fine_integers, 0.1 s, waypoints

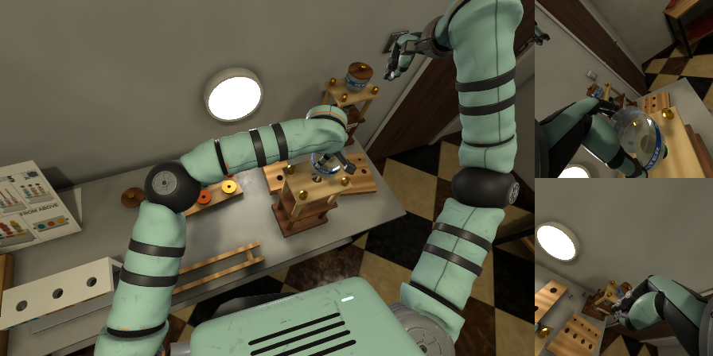R 553 -300 618, 0 1 -100, 100 -8 0, 0, tips 12 36 102, 20 40 105, 4 41 105. L 466 -193 440, 0 0 -100, -70 71 0, 81, tips 6 7 103, 19 -89 104, 2 -86 103. Base. Camera 120 49 965, 48 -12 -87, -11 -99 7
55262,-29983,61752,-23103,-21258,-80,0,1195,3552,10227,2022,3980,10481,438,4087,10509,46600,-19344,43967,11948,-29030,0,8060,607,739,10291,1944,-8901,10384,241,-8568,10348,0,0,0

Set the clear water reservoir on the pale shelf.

55215,-30030,61760,-23042,-21326,-78,0,1120,3578,10118,2030,4029,10533,439,4023,10476,46581,-19411,43657,11945,-29038,-7,6683,550,-420,10441,1850,-7905,10583,248,-7480,10364,7,-30,1
